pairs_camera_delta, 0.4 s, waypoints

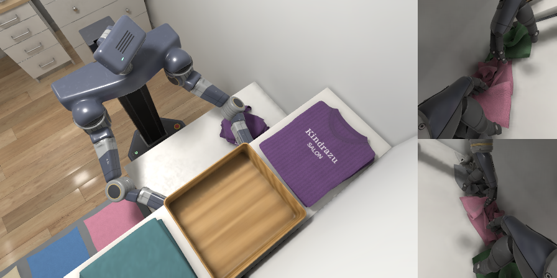R 37 364 1168, 3 37 93, 100 5 -5, 84, tips 15 -3 124, 21 96 126, 4 96 125, -13 97 122, -27 96 106. L 184 288 1210, 0 39 92, -2 -92 39, 85, tips 15 3 124, 22 -97 125, 3 -96 125, -13 -97 122, -27 -95 107. Base. Camera 1286, 0 -37 -93

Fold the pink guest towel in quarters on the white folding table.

R: position x=+0 y=+0 z=+0 grip=-1 thumb thumb_x=+0 thumb_y=+1 thumb_z=+0 index index_x=+0 index_y=-1 index_z=+0 middle middle_x=+0 middle_y=+0 middle_z=+0 ring ring_x=+0 ring_y=-1 ring_z=+0 little little_x=-1 little_y=+1 little_z=+0 | L: position x=+3 y=+5 z=+4 rotation rx=-0.8 ry=-1.3 rz=-3.6 grip=-7 thumb thumb_x=+0 thumb_y=-8 thumb_z=+1 index index_x=-1 index_y=+4 index_z=+1 middle middle_x=+1 middle_y=+2 middle_z=+0 ring ring_x=+0 ring_y=+6 ring_z=+0 little little_x=+0 little_y=+2 little_z=+1
